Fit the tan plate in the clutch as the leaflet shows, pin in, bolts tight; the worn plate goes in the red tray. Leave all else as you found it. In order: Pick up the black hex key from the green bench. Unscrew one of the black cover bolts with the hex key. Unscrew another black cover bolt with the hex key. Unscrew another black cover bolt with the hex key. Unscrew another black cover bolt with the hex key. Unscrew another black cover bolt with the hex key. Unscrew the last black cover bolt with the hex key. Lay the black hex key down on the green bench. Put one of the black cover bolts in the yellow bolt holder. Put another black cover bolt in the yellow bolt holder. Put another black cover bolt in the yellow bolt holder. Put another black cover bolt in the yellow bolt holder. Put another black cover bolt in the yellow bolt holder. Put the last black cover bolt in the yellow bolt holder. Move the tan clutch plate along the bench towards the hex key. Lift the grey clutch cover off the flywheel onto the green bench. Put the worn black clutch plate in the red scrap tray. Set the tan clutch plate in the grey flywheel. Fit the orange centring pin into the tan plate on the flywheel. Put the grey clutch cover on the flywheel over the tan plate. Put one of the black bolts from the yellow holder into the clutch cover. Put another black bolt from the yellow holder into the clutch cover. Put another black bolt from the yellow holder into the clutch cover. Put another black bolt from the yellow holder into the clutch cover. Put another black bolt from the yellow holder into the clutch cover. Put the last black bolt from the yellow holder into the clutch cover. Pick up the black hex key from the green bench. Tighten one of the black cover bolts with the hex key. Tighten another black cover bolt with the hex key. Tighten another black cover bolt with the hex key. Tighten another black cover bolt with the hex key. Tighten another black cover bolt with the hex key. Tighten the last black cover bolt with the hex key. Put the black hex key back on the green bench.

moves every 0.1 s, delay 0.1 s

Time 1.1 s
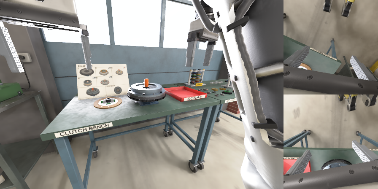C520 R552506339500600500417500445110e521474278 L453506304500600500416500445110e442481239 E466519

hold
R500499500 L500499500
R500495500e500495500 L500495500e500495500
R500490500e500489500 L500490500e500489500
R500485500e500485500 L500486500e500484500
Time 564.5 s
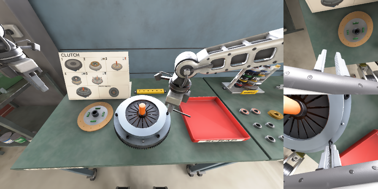C545 R532589312500600500555500584005e595508288 L395568324500600500594500465024e374534258 E500545

R498500498500552500500
R498501499500556500500
R498501499500557500500e492492501
R497501499499557500500
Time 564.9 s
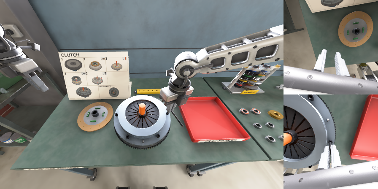C545 R531589311500600501598500517005e593504288 L395568324500600500594500465024e374534258 E500545

R497500500499557500500
R498500501500557499500e491490501
R498501501500557499500
R497501502500558500500e495497501
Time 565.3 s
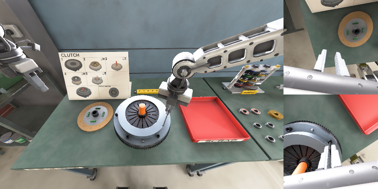C545 R530590311500600500577500437005e589501289 L395568324500600500594500465024e374535258 E500545

R498500502500545500500e500504501
R500500501500521500500
R500500500500505500500
hold
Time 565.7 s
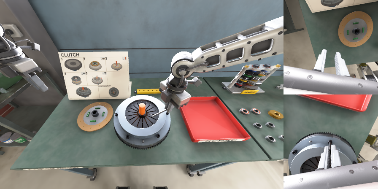C545 R530589312500600500546500411005e589501289 L395568323500600500594500465024e374534258 E500545

hold
R500501500500499500500
R500503500500497500500
R500503500500495500500
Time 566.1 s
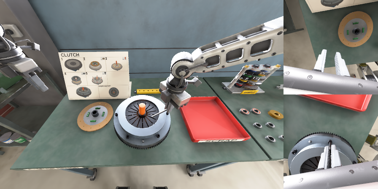C545 R530590312500600500547500412005e589502289 L395568324500600500594500465024e374534258 E500545

R500503500500495500500
R501502499500484500500
R501501498500464500500
R502500498500451500500
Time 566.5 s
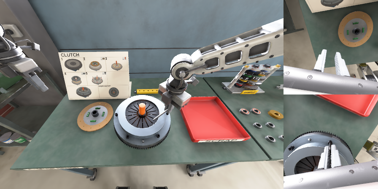C545 R530591311500600500571500429005e590503289 L395568324500600500594500465024e374534258 E500545

R502500499500447501500
R502500499499446501500e506506499
R502500500500446500500
R502500500500446500500
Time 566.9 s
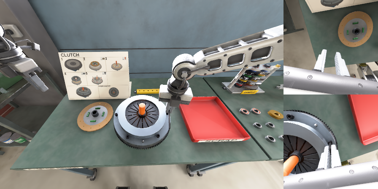C545 R531591311500600500600500502005e593506289 L395568324500600500594500465024e374534258 E500545

R502500501500446501500
R502500501500446501500e504505499
R501500502500446501500
R501500502500446500500
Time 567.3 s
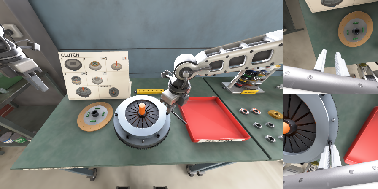C545 R532591311500600500574500567005e595509289 L395568324500600500594500465024e374534258 E500545

R500500502500446500500e502505501
R500500503500446501500
R499500503500447501500
R498500502500447501500e499503501
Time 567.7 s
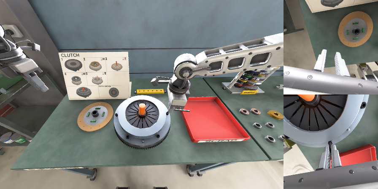C545 R533591313500600500492500600005e596512289 L395568324500600500594500465024e374534258 E500545

R498500502500446500500
R497500502500446500500
R497500502499446501500
R497500501499446501500e500502501
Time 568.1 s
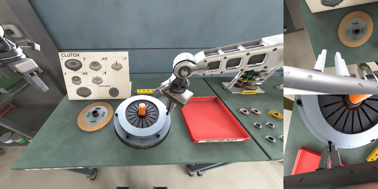C545 R532591314500600500422500563005e596514290 L395568324500600500594500465024e374534258 E500545

R497500501500446501500
R496500500500446500500
R497500500500446500500
R497500499500458500500
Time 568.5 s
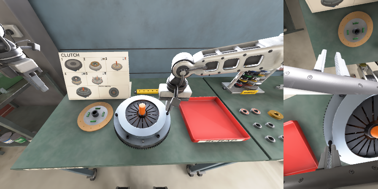C545 R531591314500600500401500486005e595515290 L395568324500600500594500465024e374534258 E500545

R499500499500480500500
hold
hold
R500498500500502500500 L505499498499499497500
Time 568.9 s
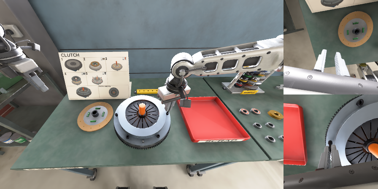C545 R531591314500600500405501469005e595516291 L395568324500600500594500465024e374534258 E500545

R500495500500504500500 L510499496498498494500
R500493500e500493498 L516498494497498491500
R500491500500502500500 L521498492496497488500
R500485500500508500500 L526497490495496484500
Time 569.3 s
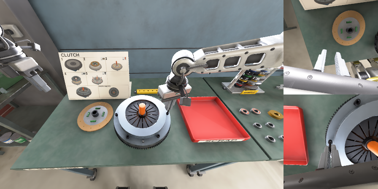C545 R531589314500600500404500472005e595514290 L401567322511599497594489468024e374535258 E500545

R499478500500516500500 L530495489494495482500
R498467500500527500500 L532494488494495481500
R495459500500538500500 L533495488495495480500
R488462500500546500500e489475497 L533494488495495479500
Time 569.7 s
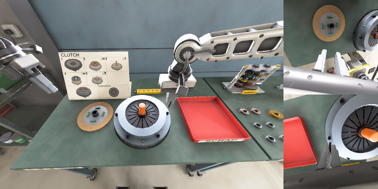C545 R529574314500600500401500512005e595507288 L416565316541591490588458478024e373536255 E500545

R479470500500551500500e480474501 L533494488495495479500
R473481501500553500500e474478504 L532494489496495479500
R469489501500553500500e470481506 L532493489497495479500
R467492501500553500500e468482506 L532492489497495479500
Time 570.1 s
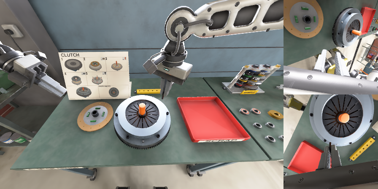C545 R520565314500600500431500572005e588499288 L428563311565575488574434486024e372536251 E500545

R467492500500553500500e467483504 L532492489497495479500
R467492500500553500500e466484501 L532493490497495479500
R467492501501553500500e465484499 L531492490498495479500
R467493501501553500500e465484497 L530491490498494479500
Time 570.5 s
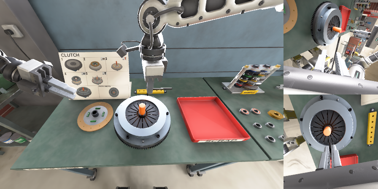C545 R505562315500600500504500600005e573491290 L443559307586550491550414495024e371536245 E500545

R467493500501553500500e464485495 L530492490499494479500
R466492500500553500500e463487493 L530492490499495479500
R467492501500553501500e463488491 L529491491499495480500
R468493501501551500500 L528492492500496482500
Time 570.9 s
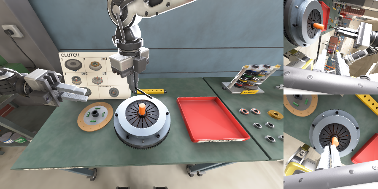C545 R489558315500600500581500559005e553484287 L458555302598517499517401500024e370535239 E500545

R471493501501547500500 L526494493501497485500
R477494500500537500500 L522496495500497490500
R485496500500525500500 L519497498500498494500
R493498500500513500500 L515498499
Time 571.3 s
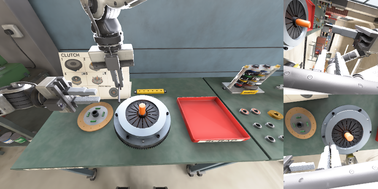C545 R479556315500600500599500510005e542482284 L467553299600502503502400500024e370537241 E500545

L511499499
R500500500 L505500500500500500500
hold
hold
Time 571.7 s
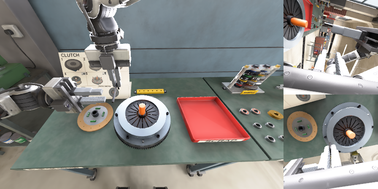C545 R478556315500600500600500503005e540482284 L470553299600500503500400500024e371539243 E500545

L500500500
L502500500
L509500500
R500500501 L516500501
L519500501
